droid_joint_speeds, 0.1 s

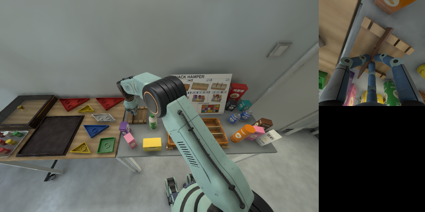R joints -30 49 66 -5 57 129, 525 323 851, -1 1 -100, -11 -99 -1, 11, tips 0 -14 146, 12 7 146, -11 7 146. Torso joints 248. Base. Camera 49 200 1490, 62 -9 -78, -14 -99 0

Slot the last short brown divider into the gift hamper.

[0.00, 0.00, 0.00, 0.00, 0.00, 0.00, 0.98, 0.000, 0.010, 0.000, -0.011, -0.006, 0.000, 0.010, -0.005, -0.001, 0.000, 0.000, 0.000, 0.00]
